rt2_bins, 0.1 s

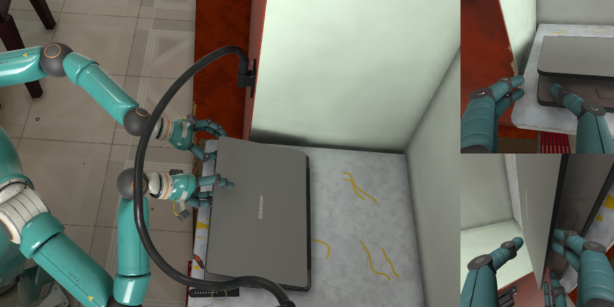R 513 -485 841, 78 -40 -48, -40 28 -88, 44, tips 0 -31 146, 12 30 147, -12 30 147. L 623 -354 794, 70 -57 -43, -65 -76 -5, 40, tips 0 29 146, 12 -28 146, -12 -28 147. Camera 44 -980 2032, 39 39 -83, 75 -66 4

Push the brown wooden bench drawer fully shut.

0 128 128 128 128 128 128 167 128 128 128 128 128 128 128 128 128 128 128 127 128 128 128 174 128 128 128 128 128 128 128 128 128
